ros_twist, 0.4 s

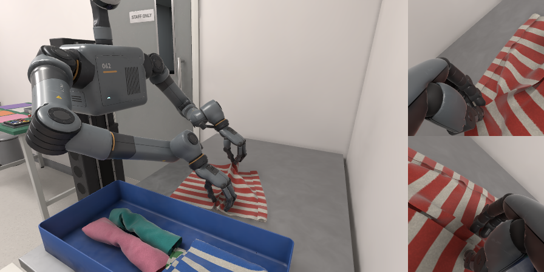R 566 -43 815, 3 1 -100, 100 9 3, 30, tips 18 32 121, 26 76 124, 6 80 124, -16 84 121. L 537 158 873, 3 0 -100, -100 -1 -3, 0, tips 16 -44 121, 24 -57 124, 6 -56 123, -13 -53 121. Base. Camera 834 -623 1260, -46 83 -32, 87 49 0

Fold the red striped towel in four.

right_twist: {linear: {x: -0.001, y: 0.000, z: 0.000}, angular: {x: 0.00, y: 0.00, z: 0.00}}
right_gripper: {position: 0.065}
right_thumb: {thumb_x: -0.004, thumb_y: -0.066, thumb_z: 0.007}
right_index: {index_x: 0.003, index_y: 0.031, index_z: 0.002}
right_middle: {middle_x: 0.000, middle_y: 0.016, middle_z: 0.003}
right_ring: {ring_x: 0.001, ring_y: 0.007, ring_z: 0.000}
left_twist: {linear: {x: 0.000, y: 0.000, z: 0.000}, angular: {x: 0.00, y: 0.00, z: 0.00}}
left_gripper: {position: 0.000}
left_thumb: {thumb_x: 0.000, thumb_y: 0.000, thumb_z: 0.000}
left_index: {index_x: 0.000, index_y: 0.000, index_z: 0.000}
left_middle: {middle_x: 0.000, middle_y: 0.000, middle_z: 0.000}
left_ring: {ring_x: 0.000, ring_y: 0.000, ring_z: 0.000}
cmd_vel: {linear: {x: 0.000, y: 0.000}, angular: {z: 0.000}}
